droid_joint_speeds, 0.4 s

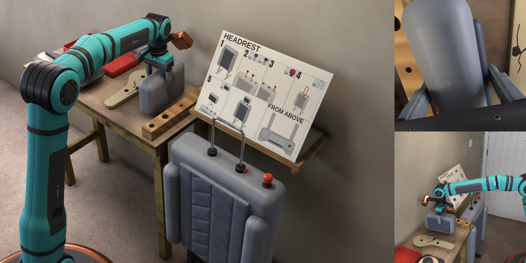R joints -32 14 89 0 77 8, 686 393 896, -1 0 -100, -41 91 0, 79. Camera 27 -893 1864, 42 64 -65, 84 -54 1

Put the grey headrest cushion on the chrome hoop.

[0.01, -0.03, -0.09, 0.00, 0.13, -0.05, 0.37]
